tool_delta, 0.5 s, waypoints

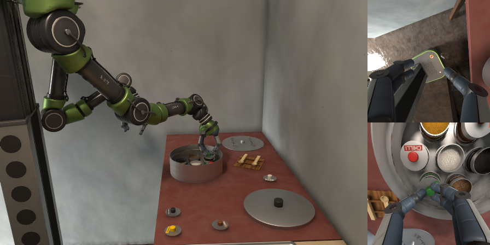R 99 573 1342, 1 100 0, -96 1 29, 6, tips 0 -13 144, 12 11 146, -12 10 146. L -258 484 1435, -16 98 7, 92 18 -34, 58, tips 0 38 145, 12 -37 147, -12 -37 147. Base. Camera 1448, -1 30 95, 100 3 0

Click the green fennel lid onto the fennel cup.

R501501524500500500494t500512495i500490496m500489495 L499500500500500501501t500499500i500500500m500500500
